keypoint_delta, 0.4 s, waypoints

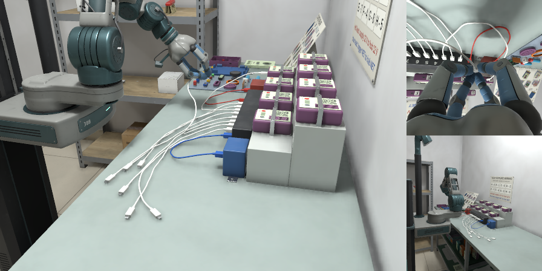R 5 342 1208, 69 73 1, 50 -48 72, 5, tips 0 -14 155, 21 0 157, 0 10 157, -7 0 157. Base. Camera 1276, 0 44 90, 100 1 0

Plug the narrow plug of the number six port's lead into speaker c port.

Rt500516492i466500478m500518505r483500505
